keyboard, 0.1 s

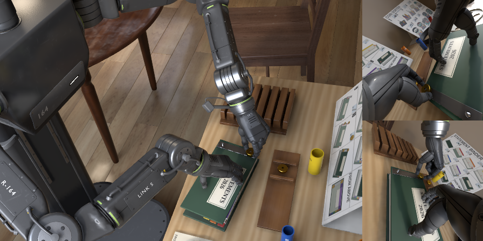R -8 864 602, 1 100 0, 95 -1 30, 65, tips 13 -1 104, 17 77 105, 3 77 104, -11 78 102, -23 79 90. L 79 859 683, 0 100 0, -50 0 86, 9, tips 16 -24 104, 13 -55 105, 6 -37 53, -9 -36 47, -18 -35 43. Base. Camera 915, -9 72 68, 99 12 0

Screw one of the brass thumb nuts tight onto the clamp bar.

R> x2 L> d1 e3 x9 thumb -2 0 0
